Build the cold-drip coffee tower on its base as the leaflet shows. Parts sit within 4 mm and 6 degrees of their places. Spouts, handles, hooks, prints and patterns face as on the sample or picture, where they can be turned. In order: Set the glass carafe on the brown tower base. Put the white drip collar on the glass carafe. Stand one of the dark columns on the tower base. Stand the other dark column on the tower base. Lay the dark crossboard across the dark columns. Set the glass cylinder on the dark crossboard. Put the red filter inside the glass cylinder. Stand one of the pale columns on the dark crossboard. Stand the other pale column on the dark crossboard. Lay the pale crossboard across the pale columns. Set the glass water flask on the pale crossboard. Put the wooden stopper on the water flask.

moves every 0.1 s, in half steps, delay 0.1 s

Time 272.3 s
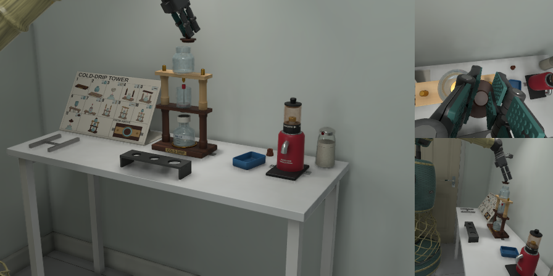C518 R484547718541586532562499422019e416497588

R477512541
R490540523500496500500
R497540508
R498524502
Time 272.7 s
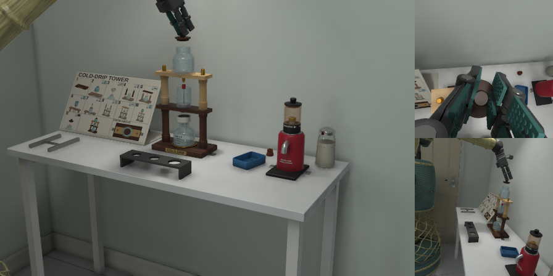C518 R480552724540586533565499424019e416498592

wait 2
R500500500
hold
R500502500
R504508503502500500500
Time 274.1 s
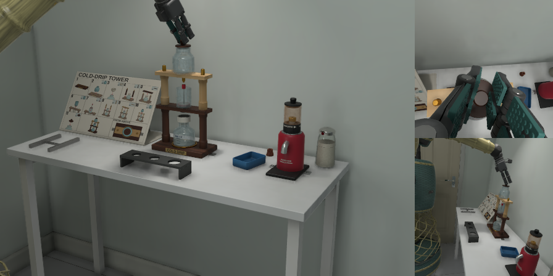C518 R480557724541584535564500424019e418499590

hold
hold
R503524505
R503514505
R503506505
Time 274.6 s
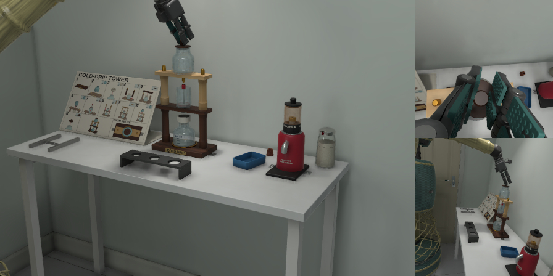C518 R480557724541584535565500424019e418500591

R502500502
R502500502
R500500502500500502510
R500500502500500500508
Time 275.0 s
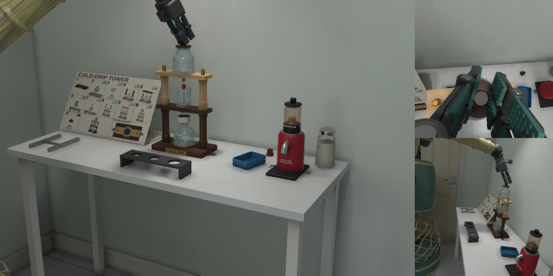C518 R481557724540585534565500424021e418500591

hold
hold
hold
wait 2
R489480492
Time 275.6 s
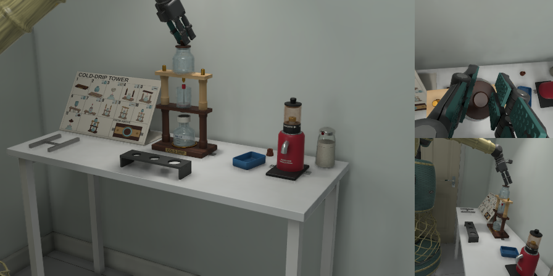C518 R481557724540585534565500424027e418500591

R478462482500500500520
R466454472
R457458465
R448466456e471468451
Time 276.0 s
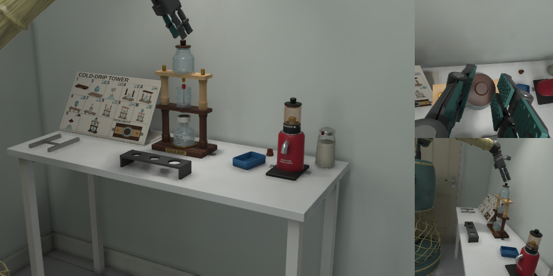C518 R475550720541585534565500424047e414495584

R441468450
R444472455
R457480465
R471488477
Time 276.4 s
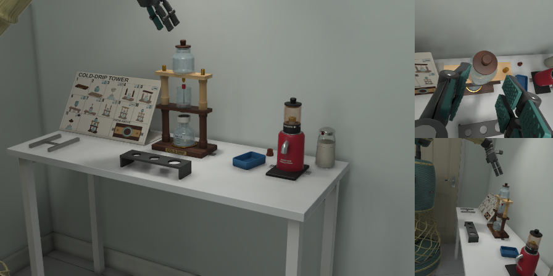C518 R463543710541584535565500424047e408489573

R480492485
R489494492
hold
R500500500
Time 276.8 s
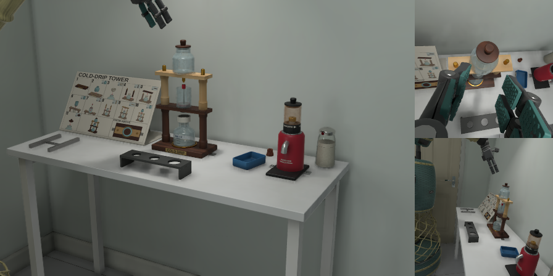C518 R460541707541585534565500424047e407489570

hold
hold
hold
hold
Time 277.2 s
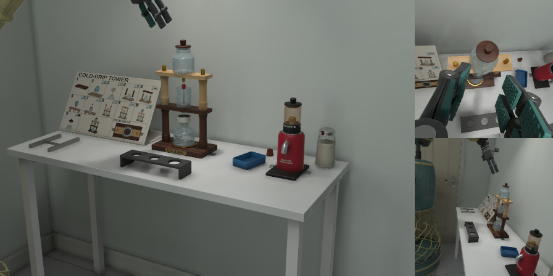C518 R460541706540585534565500424047e407489570

hold
hold
hold
hold
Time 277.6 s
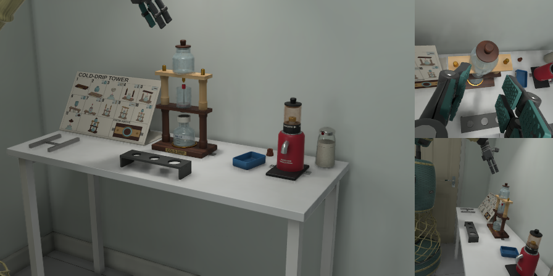C518 R460541706540585534565500424047e407489570

hold
hold
hold
hold
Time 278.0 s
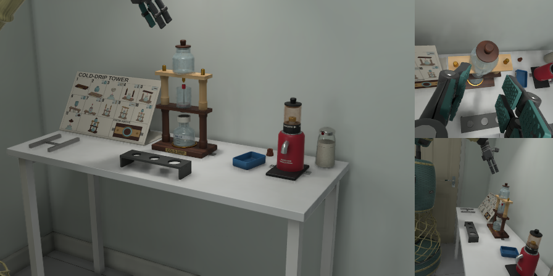C518 R460541706540585534565500424047e407489570

done
